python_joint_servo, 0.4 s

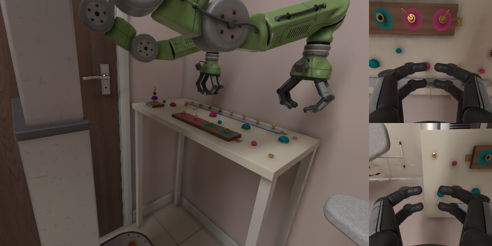R joints 21 -22 82 50 126 140 15, 456 -339 135, 0 0 -100, 0 100 0, 28, tips 18 -22 131, 18 22 130, -18 22 130, -18 -22 130. L joints -18 -3 51 63 122 145 49, 498 62 103, -1 0 -100, 1 100 0, 12, tips 18 14 130, 18 -14 131, -18 -14 130, -18 14 130. Torso joints 826. Base. Camera -159 -523 257, 63 70 -32, 76 -65 7
right.servo_j([0.359, -0.390, 1.428, 0.865, 2.198, 2.446, 0.268])
right.gripper.move(0.028)
right.move_thumb(0.018, -0.022, 0.131)
right.move_index(0.018, 0.022, 0.130)
right.move_middle(-0.018, 0.022, 0.130)
right.move_ring(-0.018, -0.022, 0.130)
left.servo_j([-0.311, -0.046, 0.888, 1.098, 2.133, 2.537, 0.862])
left.gripper.move(0.012)
left.move_thumb(0.018, 0.014, 0.130)
left.move_index(0.018, -0.014, 0.131)
left.move_middle(-0.018, -0.014, 0.130)
left.move_ring(-0.018, 0.014, 0.130)
torso.move(0.826)
base.move(0.000, 0.000, 0.000)

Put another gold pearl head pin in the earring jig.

right.servo_j([0.360, -0.392, 1.431, 0.865, 2.197, 2.447, 0.267])
right.move_thumb(0.018, -0.023, 0.131)
left.servo_j([-0.168, 0.306, 0.616, 0.903, 2.301, 2.300, 0.891])
left.move_middle(-0.018, -0.014, 0.131)
left.move_ring(-0.018, 0.014, 0.131)
